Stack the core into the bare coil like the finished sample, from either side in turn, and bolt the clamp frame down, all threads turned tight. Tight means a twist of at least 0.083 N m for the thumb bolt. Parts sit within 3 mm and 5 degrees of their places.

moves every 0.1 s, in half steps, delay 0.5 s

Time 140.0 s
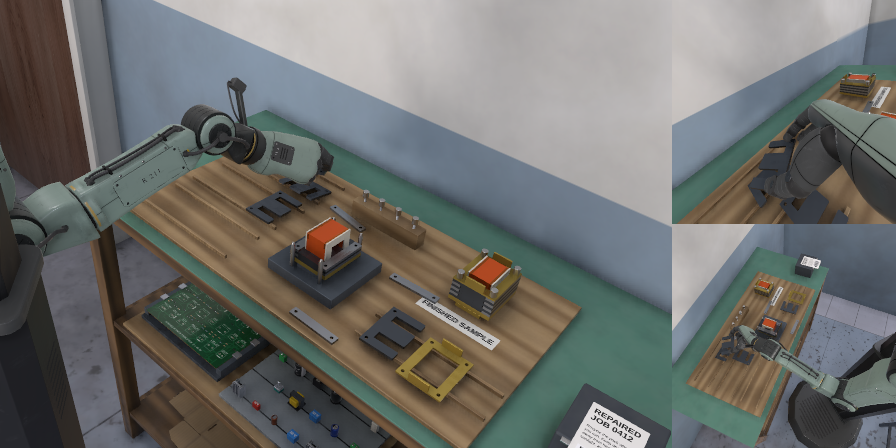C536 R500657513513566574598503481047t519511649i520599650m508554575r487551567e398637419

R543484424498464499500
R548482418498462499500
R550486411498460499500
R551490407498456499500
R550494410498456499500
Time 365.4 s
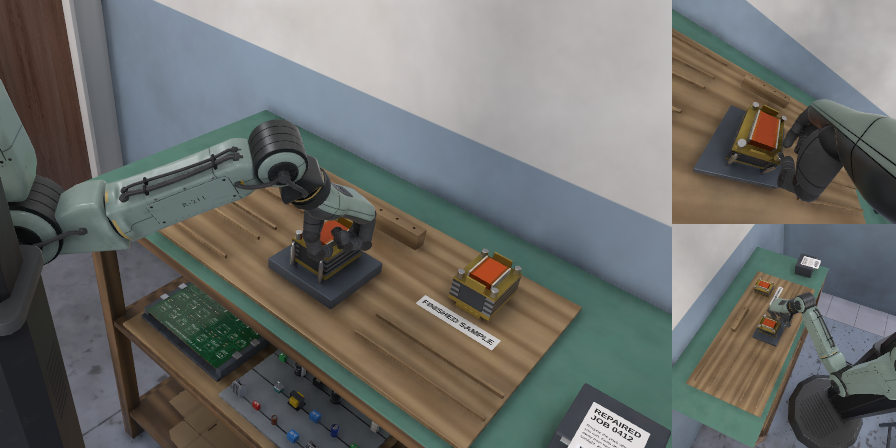C536 R512661450499600500583500555005t519539628i524575630m508552589r487549580e408629417

R467498524
R444500493
R451500472t506499501
R487498462t505499501
R522502475t501500500
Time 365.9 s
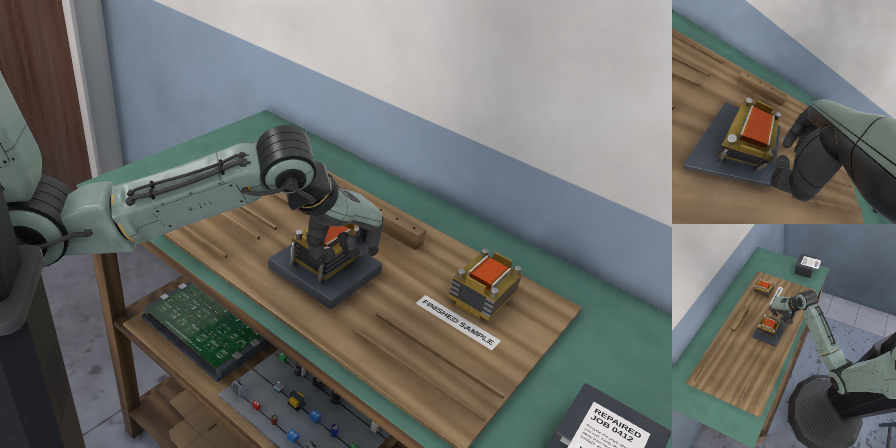C536 R516661447500600500583500555007t523538628i524574630m508552589r487549580e413628417

R547506504i501493498
R539500529i500498500
R503498541
R469498523
R444500493
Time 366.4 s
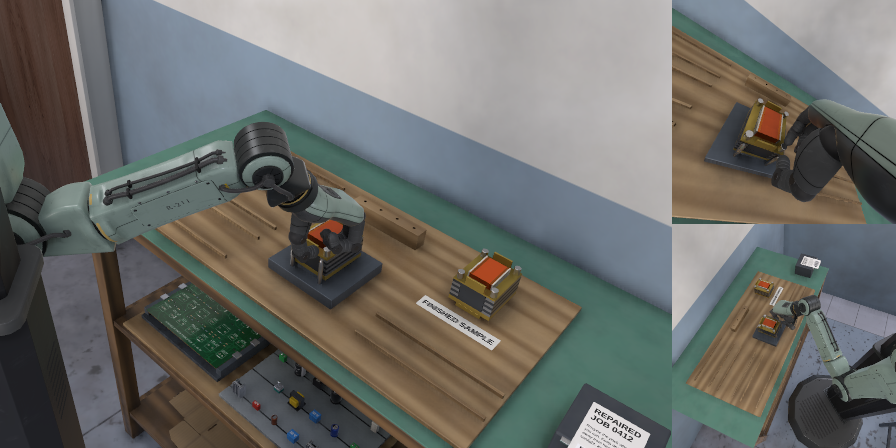C536 R510660447501600500583499555009t522538629i523580632m508552589r487549580e406629416

R451500472t506499501
R487498462t504499501
R524504475t501500500
R547506504i501493498
R540500531i501498499
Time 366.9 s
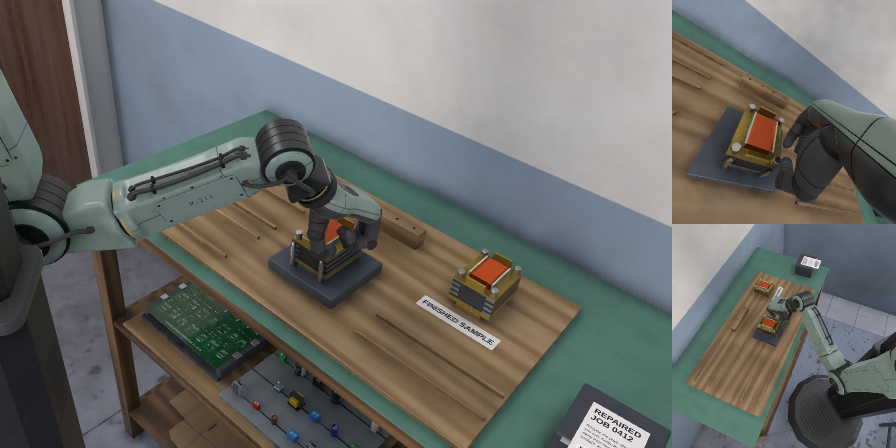C536 R515661451500600500584500555005t515539628i524574631m508552589r487549580e411628417

R503498541
R467498524i500501500
R444500493
R451500472t506498501
R487498462t505498501
